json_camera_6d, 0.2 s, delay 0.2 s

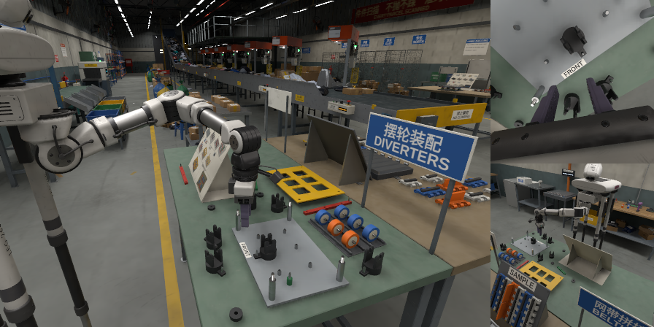R 3 149 755, 1 93 36, -11 36 -93, 47. Base. Camera 534, -1 -93 -36
{"arm": {"position": [0.003, 0.149, 0.755], "rotation": [0.994, 0.028, -0.106, -0.109, 0.361, -0.926], "gripper": 0.047}, "base": [0.000, 0.000, 0.000]}

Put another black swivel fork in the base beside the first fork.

{"arm": {"position": [-0.083, 0.146, 0.789], "rotation": [0.773, 0.227, -0.592, -0.634, 0.283, -0.719], "gripper": 0.052}, "base": [0.000, 0.000, 0.000]}
